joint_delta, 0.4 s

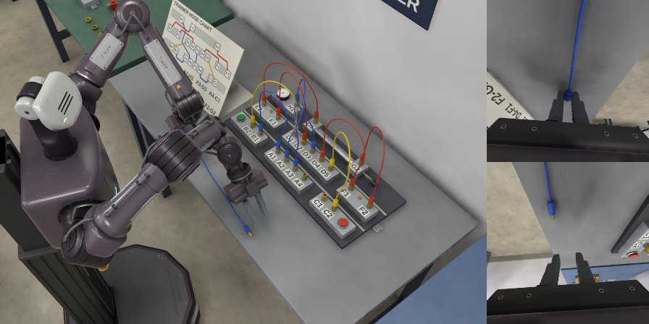R joints 130 -6 -136 97 -77 22 63, 501 -148 107, 21 -59 -78, 94 33 0, 26. L joints 127 30 -146 121 -76 13 91, 359 322 26, -16 49 -86, -95 -31 1, 12. Torso joints 639. Base. Camera 302 -838 1333, 14 58 -80, 96 -28 -4

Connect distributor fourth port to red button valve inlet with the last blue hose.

R446438512517488472591500 L499499500499500500500488 B500500500
